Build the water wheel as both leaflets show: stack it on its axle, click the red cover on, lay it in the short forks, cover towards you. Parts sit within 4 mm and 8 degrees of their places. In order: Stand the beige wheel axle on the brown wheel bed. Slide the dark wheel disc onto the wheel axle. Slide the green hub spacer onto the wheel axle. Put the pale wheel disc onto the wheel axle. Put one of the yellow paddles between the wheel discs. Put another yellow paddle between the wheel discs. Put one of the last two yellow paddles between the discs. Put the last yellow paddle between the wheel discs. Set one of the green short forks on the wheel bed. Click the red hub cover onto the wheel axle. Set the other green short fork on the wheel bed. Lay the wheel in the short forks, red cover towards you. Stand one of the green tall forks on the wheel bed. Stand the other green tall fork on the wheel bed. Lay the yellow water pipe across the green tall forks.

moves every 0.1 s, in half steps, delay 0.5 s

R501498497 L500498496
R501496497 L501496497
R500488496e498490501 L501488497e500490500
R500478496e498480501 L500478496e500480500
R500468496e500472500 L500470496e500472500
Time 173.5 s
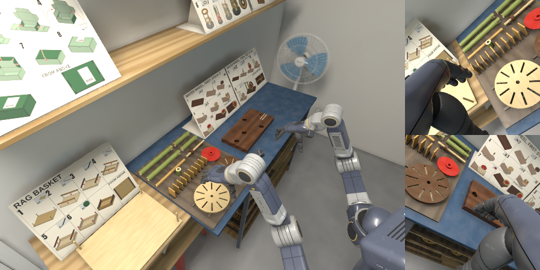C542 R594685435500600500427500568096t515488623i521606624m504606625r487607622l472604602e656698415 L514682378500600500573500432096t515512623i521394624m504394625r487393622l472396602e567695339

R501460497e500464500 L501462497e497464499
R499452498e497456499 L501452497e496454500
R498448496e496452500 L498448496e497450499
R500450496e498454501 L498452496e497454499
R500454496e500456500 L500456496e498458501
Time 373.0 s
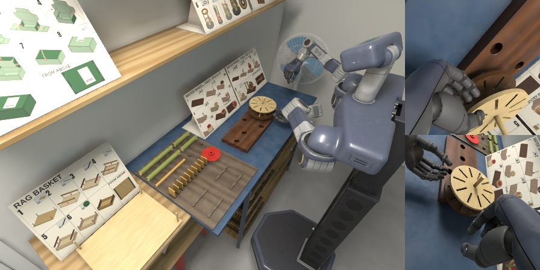C542 R642694587500600499414499450005t515532625i516561625m506544574r490540566l478539559e689655534 L611718537432498573508400504020t515471624i521436625m504435625r487435622l472433609e602657457

hold
hold
L497488488
L492474479
L485454467501498497500
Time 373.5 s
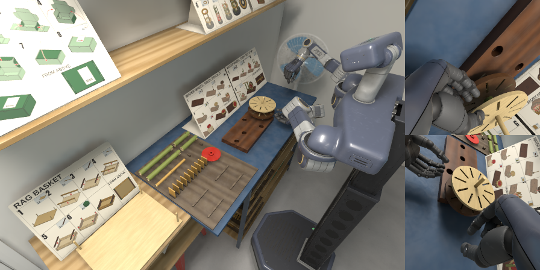C542 R642694588500600499414499450005t515532625i516561625m506544574r490540566l478539559e688655534 L612718535432498573508400504020t515471624i521436625m504435625r487435622l472433609e602656457

L478442458501494493500
L477452465504486485500
L479468479507480477500e473474499
L483480488506476475500
L486488493505476473500
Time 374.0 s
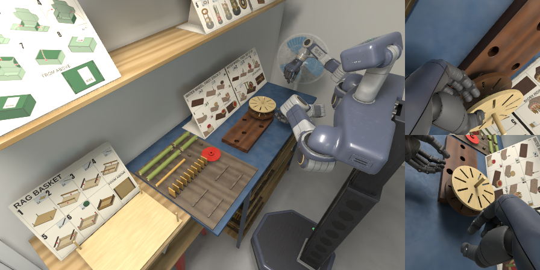C542 R642694588499600499414499450005t515532625i516561625m506544574r490540566l478539559e688655534 L611714532432498573508400504020t515471624i521436625m504435625r487435622l472433609e599653458

L484490494507476472500
L484488494507476472500
L485488492505476473500
L483488493506476475500
L486488493506478475500
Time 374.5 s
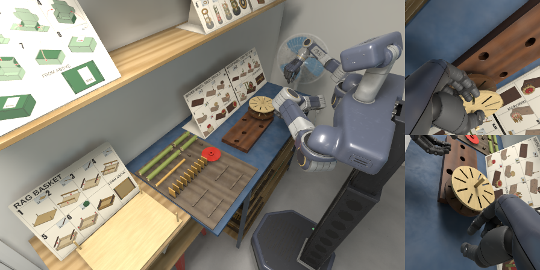C542 R642694587499600499414499450005t515532625i516561625m506544574r490540566l478539559e688655534 L606705525422509562489401500020t515471624i521436625m504435625r487435622l472433609e588643457

L484488494507478472500
L483488493507478472500e470492492
L483488493505478473500e472492491
L483488493505476473500e472496491
L483488493506476475500
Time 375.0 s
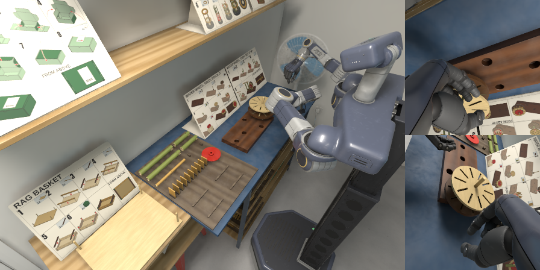C542 R642694587500600499414499450005t515532625i516561625m506544574r490540566l478539559e689655534 L601703524414527544465407489020t515471624i521436625m504435625r487435622l472433609e580642456

L483488493506478475500
L481488493507478472500
L481488493507476472500
L481488493505476473500
L481490493505478473500
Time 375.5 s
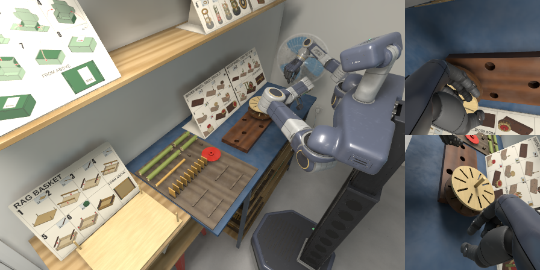C542 R642694588499600499414499450005t515532625i516561625m506544574r490540566l478539559e689655534 L596701522416548527446420474020t515471624i521436625m504435625r487435622l472433609e571640453

L482490491505478473500
L482490491505476473500
L480490492506476475500e465506477
L480490492508478474500e464502475
L480488492507478472500
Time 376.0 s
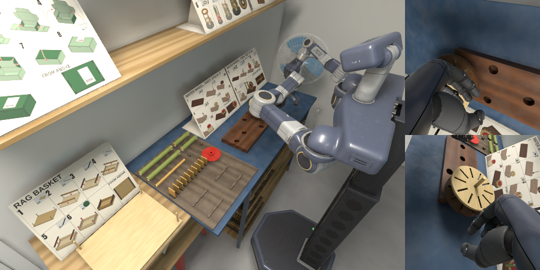C542 R641694588500600499414499450005t515532625i516561625m506544574r490540566l478539559e689655534 L592698520427567512435438456020t515471624i521436625m504435625r487435622l472433609e560641449

L480488492505476473500
L480490492505476473500
L479490492505478473500
L478490491505478473500
L480490490505478473500
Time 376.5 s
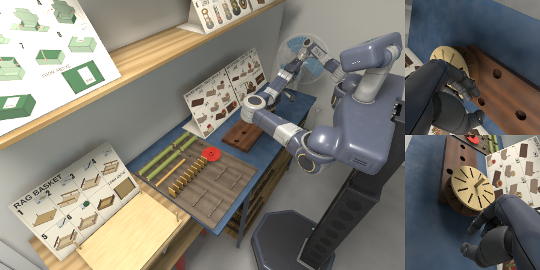C542 R642694588500600499414499450005t515532625i516561625m506544574r490540566l478539559e689656534 L587696518445584503433458438020t515471624i521436625m504435625r487435622l472433609e550642443

L480492490506476475500
L480492490508476474500
L481490489507478472500
L482492491504480476500e480518472
L483494493503482479500e484514476
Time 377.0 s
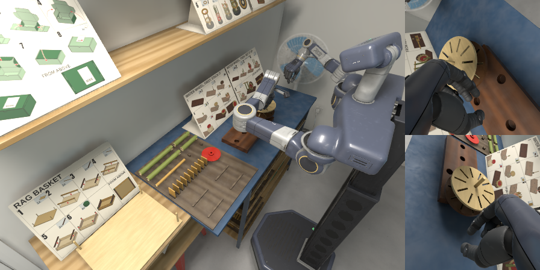C542 R642694588500600499414499450005t515532625i516561625m506544574r490540566l478539559e689656534 L582694517469595498441479422020t515471624i521436625m504435625r487435622l472433609e540647435

L488496493503486483500e486510480
L495496494502492490500e491508486
L498496496501496497500e497504495
Le503504501
L500500496500500500500
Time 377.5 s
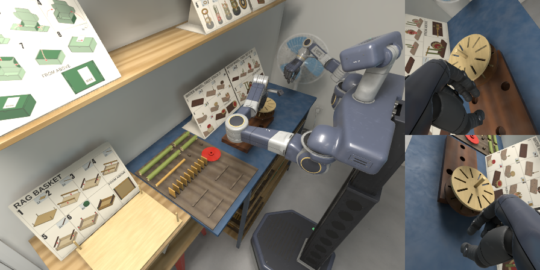C542 R641693587500600499414499450005t515532625i516561625m506544574r490540566l478539559e689655534 L578692515493600499456496410020t515471624i521436625m504435625r487435622l472433609e533653425

hold
Li500499500
Lt500504502i500494502m500504497r501501499
Lt500517503i498480503m500516485r501511493l501505498
Lt500530501i496468500m501521468r502521475l506521487
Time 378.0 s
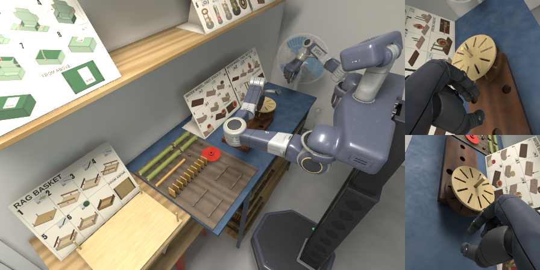C542 R642693588499600499414499450005t515532625i516561625m506544574r490540566l478539559e689655534 L577692514500600500461500408020t515471624i521436625m504435625r487435622l472433609e531655422

Lt501534497i495468496m502513461r502523457l507527471
Lt501525496i496479495m501505467r502513458l504520461
Li498490497m501500483r501503475l501507468
Lm500500492l500500484
Lr500500498l501500495
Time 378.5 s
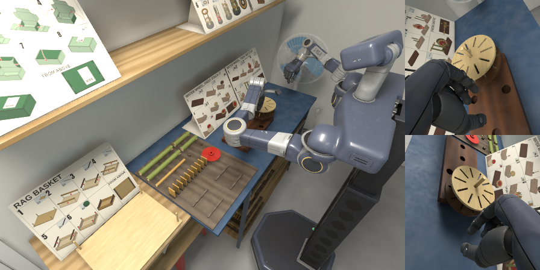C542 R642694588500600499414499450005t515532625i516561625m506544574r490540566l478539559e689655534 L576692514500600500461500408032t514481627i520422628m504447615r488443617l473437608e531655422

Lm500500499r500499496l500499496
Lr500500498l500500498
Lr500500498l500500498
Lr500499499l500500499
Lr500499499
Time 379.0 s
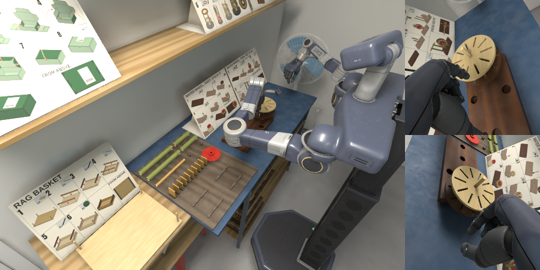C542 R642694588500600499414499450005t515532625i516561625m506544574r490540566l478539559e689655534 L577692514500600500461500408071t515512623i515394623m506456575r490461570l479462564e531655422

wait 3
L504500503504498498500t500491502i500510502
L508502512508496498500t500483502i500518502
L514504524514494498500i500517501
L520506537522490494500t500489500i500505500
L524506546525488492500t500498499i500503500
L527506552528486493500i500503500l500500499e513522514
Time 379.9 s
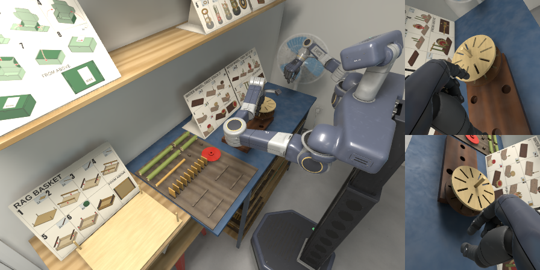C542 R642694587500600499414499450005t515532625i516561625m506544574r490540566l478539559e689655534 L577692514500600500461500408071t515512623i515395624m506456574r490460566l479461560e531655422

L528508553530486493500t500491500i501514500m500500498r500500498l500500498
L528510553530486493500t500498500i500501500m500501500r500500499l500500499
L528510553530484493500
L528510553531484492500m500500501r500500501l500500501
L528508555532486493500
